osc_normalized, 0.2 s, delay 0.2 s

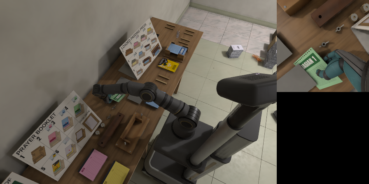R 589 0 47, 5 -83 -56, -3 56 -83, 19, tips 13 27 103, 18 58 105, 3 59 105. Base. Camera 101 516 1097, 27 -50 -82, -88 -47 0

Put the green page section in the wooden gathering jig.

[-0.001, 0.007, -0.014, -0.017, 0.001, 0.002, 0.59, 0.000, -0.049, 0.010, 0.000, 0.025, 0.006, 0.000, 0.015, 0.005, 0.000, 0.000, 0.000]
